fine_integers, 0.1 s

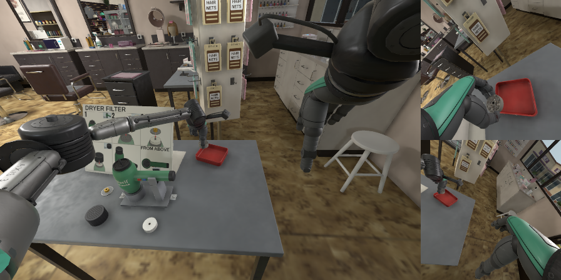R 425 -24 355, 0 0 -100, 100 0 0, 96, tips 15 -12 123, 21 106 124, 4 106 125, -13 107 122, -28 104 102. L 667 301 107, -2 0 -100, -90 -43 2, 35, tips 15 -21 124, 24 -71 125, 6 -70 125, -10 -43 56, -22 -42 50. Base. Camera 144 34 543, 74 33 -59, 37 -93 -5
42499,-2442,35529,22211,22210,-8,9600,1496,-1203,12306,2111,10564,12424,395,10632,12532,-1254,10668,12163,-2814,10436,10223,66658,30102,10656,26505,-16647,-234,3481,1499,-2063,12407,2394,-7063,12506,588,-7027,12473,-978,-4270,5552,-2183,-4157,5043,0,0,0

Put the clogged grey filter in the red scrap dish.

42475,-2427,35544,22214,22221,-6,9600,1492,-1200,12307,2112,10562,12425,393,10631,12533,-1256,10666,12164,-2815,10434,10224,69465,29386,7909,26707,-16465,-148,1995,1601,-3429,12117,2290,-6257,12317,589,-6605,12403,-1008,-4206,5606,-2146,-4158,5041,12,-5,-2
